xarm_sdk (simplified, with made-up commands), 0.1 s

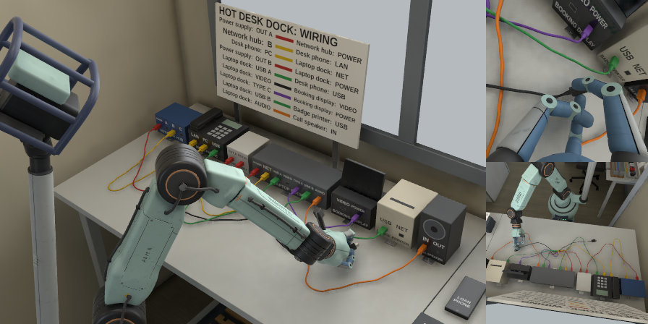R 522 -240 26, 71 11 -69, 23 -97 8, 31, tips 0 28 102, 19 6 143, 2 23 136. Base. Camera -504 -883 1179, 59 56 -58, 65 -76 -7
arm.set_servo_cartesian([521.5, -239.9, 25.8, 173.3, -45.8, 17.9])
arm.set_gripper_position(188)
arm.move_thumb(0.0, 28.5, 102.3)
arm.move_index(18.6, 6.4, 142.8)
arm.move_middle(2.4, 22.8, 135.9)
base.move(0.0, 0.0, 0.0)

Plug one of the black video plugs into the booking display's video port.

arm.set_servo_cartesian([521.4, -239.5, 25.8, 173.1, -45.3, 17.6])
arm.set_gripper_position(177)
arm.move_thumb(0.0, 28.8, 102.7)
arm.move_index(17.1, 8.2, 142.6)
arm.move_middle(5.9, 20.2, 133.6)
